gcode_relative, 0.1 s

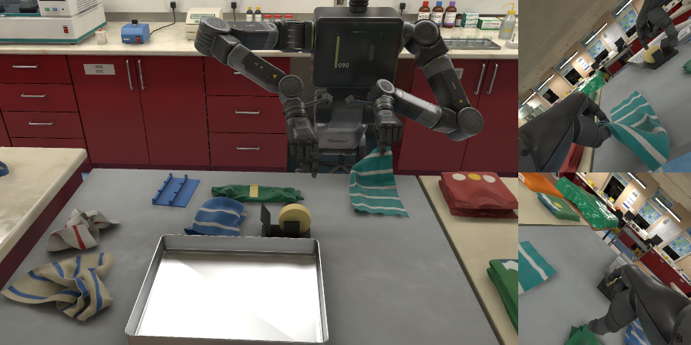R 534 -177 923, 20 5 -98, 94 25 21, 54, tips 15 -1 125, 15 94 126, 6 44 74, -9 40 65, -21 39 60. L 383 55 893, 47 1 -88, -88 0 -47, 0, tips 15 -39 123, 16 -54 124, 7 -45 62, -10 -43 56, -22 -42 51. Base. Camera 1579 -262 1520, -86 -4 -51, -5 100 0

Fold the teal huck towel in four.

T2 G91 G1 X5.7 Y-0.3 Z2.1 A-0.1 B2.7 C0.0 S0.0
T2 M100 (thumb) 0.0 -0.9 -0.2
